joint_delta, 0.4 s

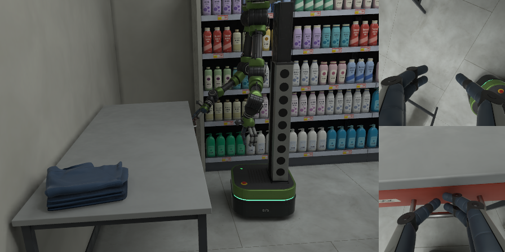R joints -31 1 63 66 -24 42, 522 44 749, 71 9 -70, 14 -99 2, 4, tips 0 -11 146, 12 10 146, -12 10 147. L joints 82 23 58 20 -101 34, 181 720 805, -1 23 -97, 45 -86 -21, 53, tips 0 36 146, 12 -35 147, -12 -35 147. Torso joints 718. Base. Camera 355 2466 1452, 8 -95 -30, -100 -7 -4

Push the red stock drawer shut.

R499499501502501498500t500500500i500500501m500499499 L500500499500500500501t500499500i500500500m500500500 B500500500
